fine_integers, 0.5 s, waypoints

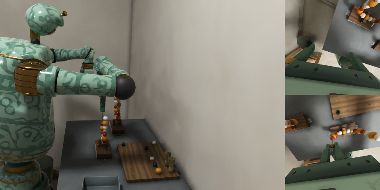R 379 1 194, 0 0 -100, -12 -99 0, 15. L 360 333 214, 0 -1 -100, 1 -100 1, 110. Base. Camera 123 -1173 583, 35 90 -25, 94 -35 6
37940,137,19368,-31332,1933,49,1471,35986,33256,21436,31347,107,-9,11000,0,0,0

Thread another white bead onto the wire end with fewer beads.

37890,105,19688,-31323,1937,-46,3271,35988,33241,21456,31348,109,0,11000,2,7,0
